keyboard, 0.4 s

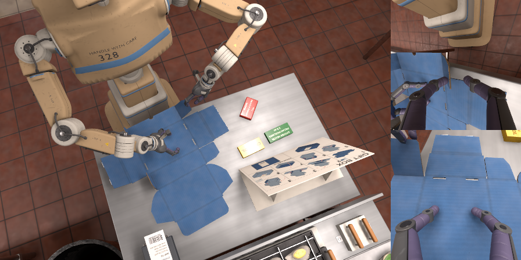R -82 1244 360, 51 81 28, 48 0 -88, 63, tips 0 -42 146, 0 38 146. L 3 1203 532, -37 91 -20, 79 42 44, 29, tips 0 23 146, 0 -23 146. Base. Camera 2081, 1 95 32, 100 -1 0

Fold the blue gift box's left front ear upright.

R> z4 thumb 0 1 1 index 0 2 1 L> a1 s2
